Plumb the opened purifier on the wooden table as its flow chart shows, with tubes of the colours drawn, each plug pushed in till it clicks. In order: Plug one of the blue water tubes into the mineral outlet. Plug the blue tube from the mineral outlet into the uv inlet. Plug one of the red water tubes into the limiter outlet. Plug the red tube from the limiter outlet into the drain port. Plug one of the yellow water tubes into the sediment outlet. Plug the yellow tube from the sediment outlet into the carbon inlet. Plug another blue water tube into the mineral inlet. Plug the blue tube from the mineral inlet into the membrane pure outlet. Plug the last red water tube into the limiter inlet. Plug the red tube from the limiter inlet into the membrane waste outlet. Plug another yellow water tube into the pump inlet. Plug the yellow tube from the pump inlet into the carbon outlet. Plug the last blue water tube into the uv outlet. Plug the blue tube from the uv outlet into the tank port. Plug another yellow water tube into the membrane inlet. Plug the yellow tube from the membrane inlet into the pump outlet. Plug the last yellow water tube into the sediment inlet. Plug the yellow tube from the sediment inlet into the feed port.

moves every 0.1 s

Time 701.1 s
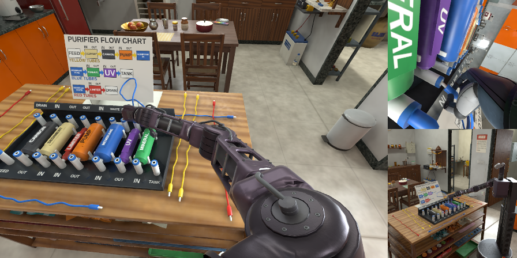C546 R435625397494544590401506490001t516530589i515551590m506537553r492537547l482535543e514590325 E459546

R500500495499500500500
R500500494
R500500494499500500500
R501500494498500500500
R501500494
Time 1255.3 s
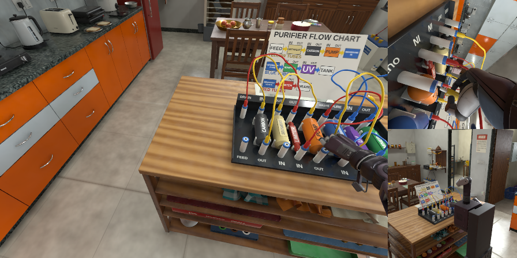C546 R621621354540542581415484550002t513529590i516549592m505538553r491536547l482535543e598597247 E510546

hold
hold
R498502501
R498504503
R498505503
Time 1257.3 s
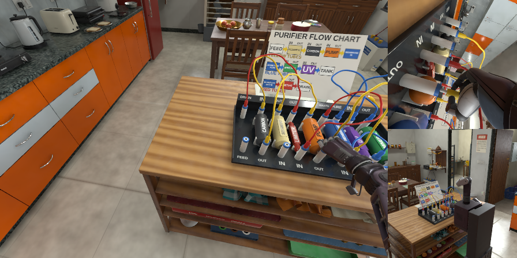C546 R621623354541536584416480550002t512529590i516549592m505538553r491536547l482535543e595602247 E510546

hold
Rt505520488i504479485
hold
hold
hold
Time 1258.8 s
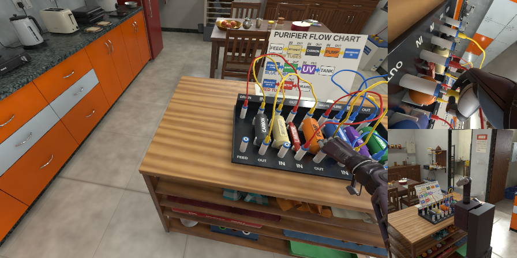C546 R620623353541537583416480550002t512529590i516549592m505538553r491536547l482535543e595601247 E510546

R501493502497499502500
R501493502495499503500
R501495501496499502500
hold
hold
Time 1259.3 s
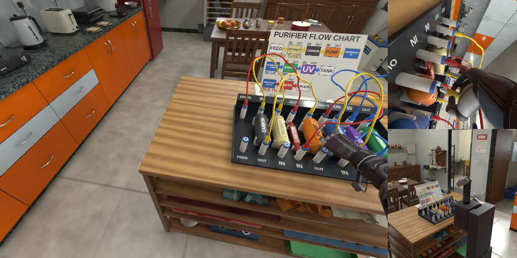C546 R621621354538543582416480550002t512529590i516549592m505538553r491536547l482535543e597598248 E510546

hold
hold
hold
hold
hold
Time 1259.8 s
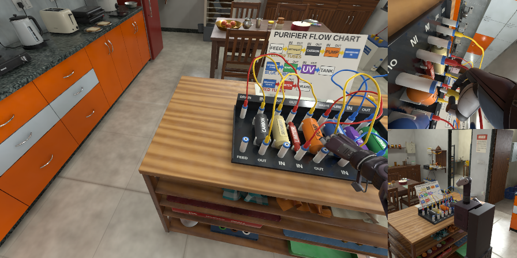C546 R621621354538543582416480550002t512529590i516549592m505538553r491536547l482535543e597598248 E510546

hold
hold
R498502499
R498505499
R498506499
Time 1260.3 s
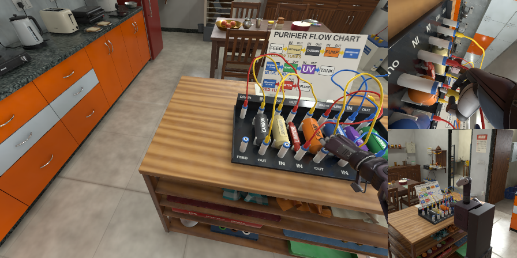C546 R621622354538543582416480550002t511529590i516549592m505538553r491536547l482535543e597598248 E510546

R498504500
R499502501
R500501502
hold
R499501500
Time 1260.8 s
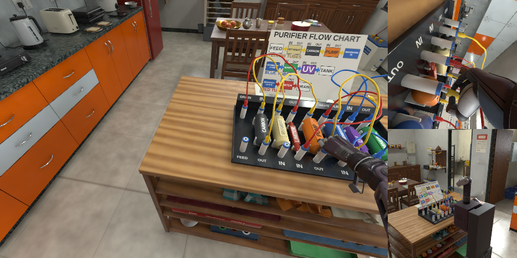C546 R621624354538543582416480550002t511529590i516549592m505538553r491536547l482535543e596599249 E510546

R499501499501501499500
R498501497502501499500
R497501495503501498500
R497501494504501498500
R498501494503500498500
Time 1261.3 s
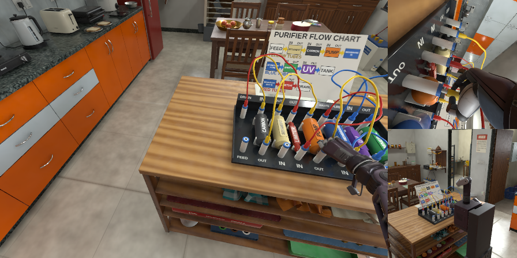C546 R621624353540539583416480550002t511529590i516549592m505538553r491536547l482535543e595601247 E510546

R498501495502500499500
R499501497502500499500
hold
R499500498
hold
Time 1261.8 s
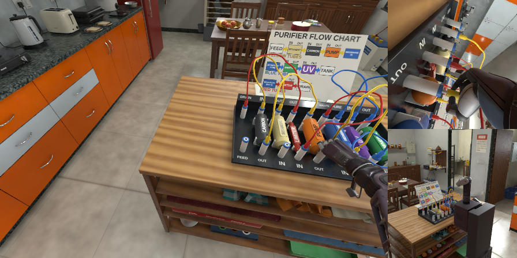C546 R620624352541536584416480550002t511529590i516549592m505538553r491536547l482535543e594603246 E510546

hold
hold
hold
hold
hold
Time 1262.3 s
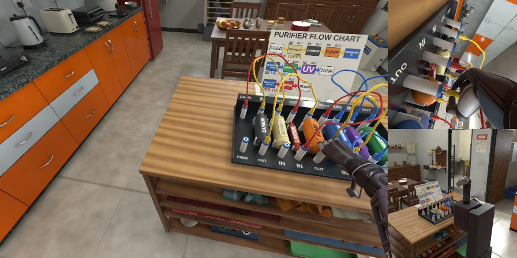C546 R620624352541536584416480550002t511529590i516549592m505538553r491536547l482535543e594603246 E510546

hold
hold
hold
hold
hold
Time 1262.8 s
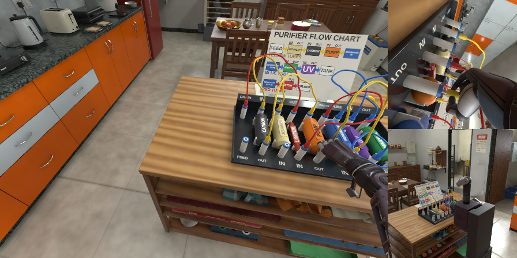C546 R620624352541536584416480550002t511529590i516549592m505538553r491536547l482535543e594603246 E510546

hold
hold
hold
hold
R499502498
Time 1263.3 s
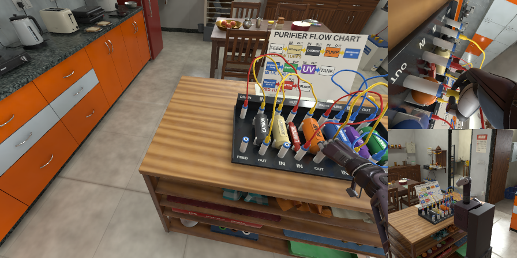C546 R620624352541536584416480550002t511529590i516549592m505538553r491536547l482535543e594603246 E510546

R499504498
R500507498
R500508498
R500508498
R501509498
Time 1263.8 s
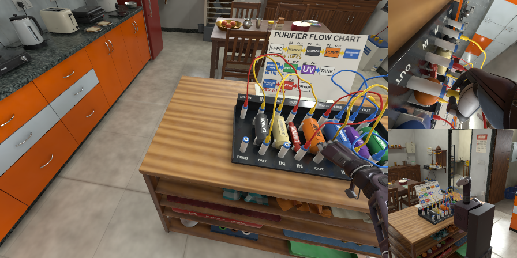C546 R621626352541535584416479550001t510529590i515549592m505538553r491536547l482535543e593604247 E510546

R502509499
R502510499
R502509499
R501508498
hold
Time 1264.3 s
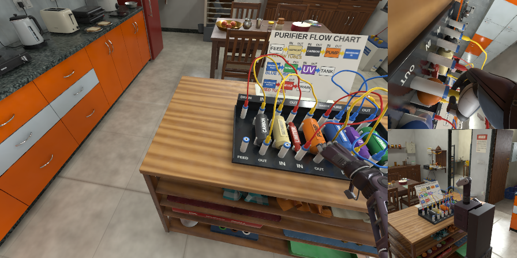C546 R622627352541535584416479549001t510530589i515549593m505538553r491536547l482535543e593604248 E510546

R500508498
hold
hold
R500504499e504497497
R499501499e505496496
R499498499e503498496
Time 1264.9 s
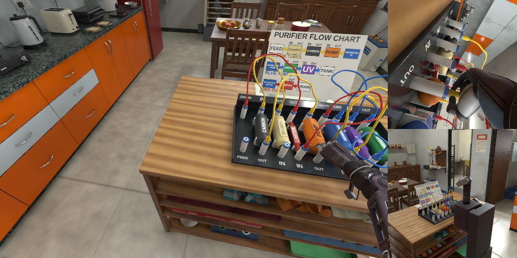C546 R621627352541536584416479550001t511529590i515549593m505538553r491536547l482535543e593603247 E510546

R499497499l499500500
Rt505513493i503485490m500499502r500500501l500499501
Rt503501498i500499496m500498506r500498503l500499503
Rt502492501i498509499m500499506r500498507l501498506
R499499499t502491501i499510499m500499507l500499504
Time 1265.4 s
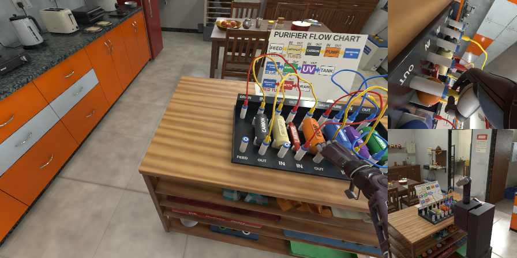C546 R620627352541536584416480550007t513526590i515554591m505536558r491534552l482533547e593603246 E510546

Rt502490501i499510499m500500504
Rt500495500i499505500m500500505l500500502
Ri500501500r500500502
Rt500501500m500501503
Rt500501500l501500501
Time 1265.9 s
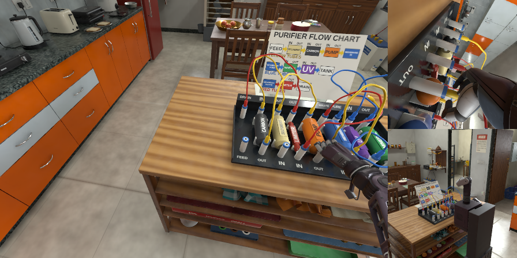C546 R620627352541536584416480550016t514519591i514560591m505536562r491534556l482533549e593603246 E510546

R499500500i500499500
R498499498m500501502
R496497494
R492493487
R488489482m500500499
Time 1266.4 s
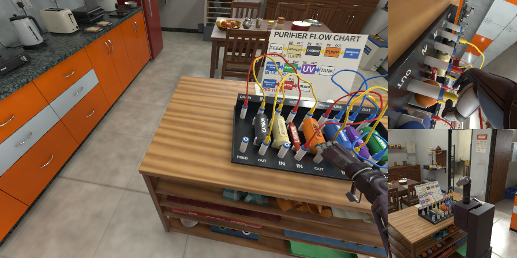C546 R618625348541536584416480550016t514520590i514559591m505537564r491534556l482533550e595603241 E510546

R487483480499499501500
R489477482
R491466486498497503500e524472479
R493456490497495505500
R495449492496493506500
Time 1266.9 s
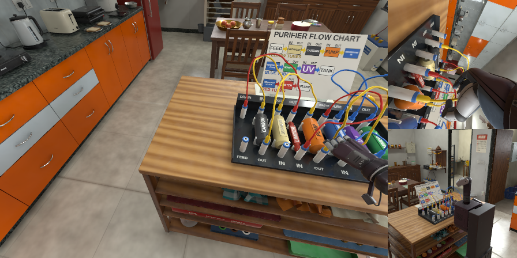C546 R614611341536541584415478548016t514520590i514559591m505537563r491534556l482533550e605592229 E510546

R496447493495493506500
R496446494495494506500
R496446494496494506500e514463499
R496447494496493506500
R496447494496493506500
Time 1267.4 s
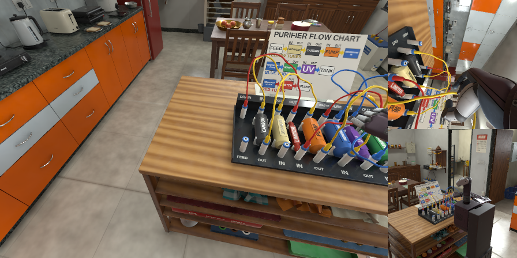C546 R612581337520552583412471539016t514520590i514559591m505537563r491534556l482533550e613572228 E510546

R496449494496494506500
R497452494496495505500
R497463496497496504500
R497477498498497503500
R498489499
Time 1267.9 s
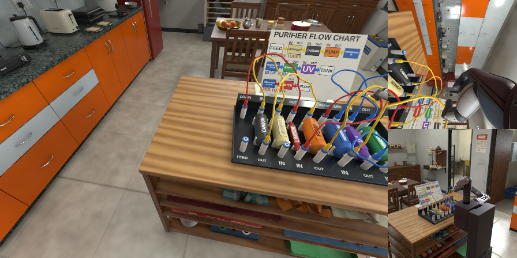C546 R610562335510558581412467534016t514520590i514559591m505537563r491534556l482533550e615565232 E510546

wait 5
R498500501
hold
hold
hold
B500499500
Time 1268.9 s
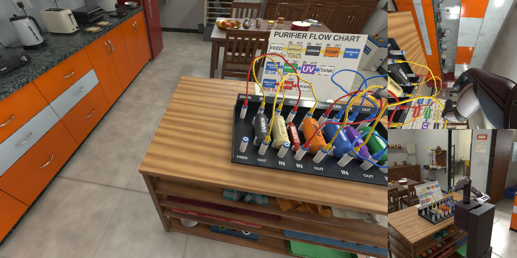C546 R610562335510557581412467534016t514520590i514559591m505537563r491534556l482533550e615565232 E510546

B499497501
B498494503
B497490504
B496487505
B495483507
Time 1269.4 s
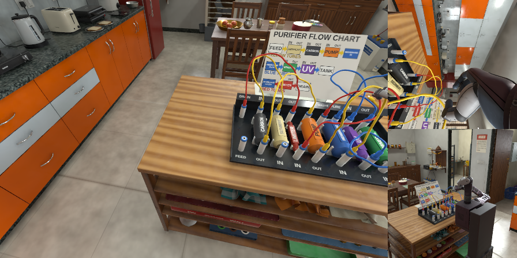C546 R611562335510557581412467534016t514520590i514559591m505537563r491534556l482533550e615565232 E510546

B494480509
B493477510
B492474511
B491471512
B491468513
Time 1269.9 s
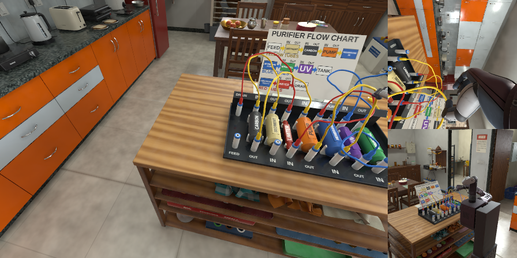C546 R610562335510557581412467534016t514520590i514559591m505537563r491534556l482533550e615565232 E510546

B490465514
B489462516
B488459517
B487456518
B487454519
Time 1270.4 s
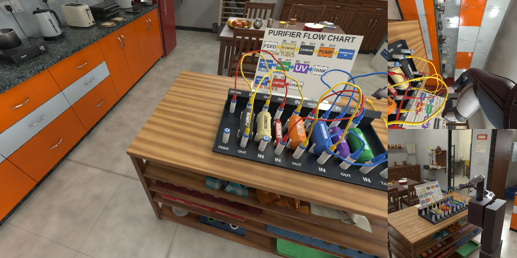C546 R610562335510557581412467534016t514520590i514559591m505537563r491534556l482533550e615565232 E510546

B486452520
B486450521
B485447522
B484445522
B484444523
